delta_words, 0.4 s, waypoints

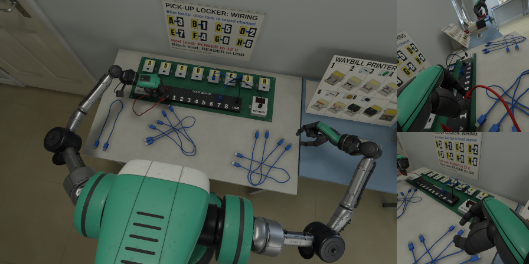R 396 839 258, -62 78 -8, -18 -4 98, 11, tips 15 28 124, 15 66 125, 7 43 74, -10 40 66, -21 40 59. L -161 915 474, 37 91 -19, -93 35 -12, 0, tips 15 -37 124, 16 -58 127, 7 -45 63, -10 -43 56, -22 -42 51. Base. Camera 1061, 0 95 32, 100 0 0

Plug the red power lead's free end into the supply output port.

R right 0 open 1t500500500i500500500m500500500r500500500l500500500 L left 35 down 2 away 38 tipnear 16 ccw 24 tipright 3t501488496i502516495m500501500r500500500l500500500 B500500500
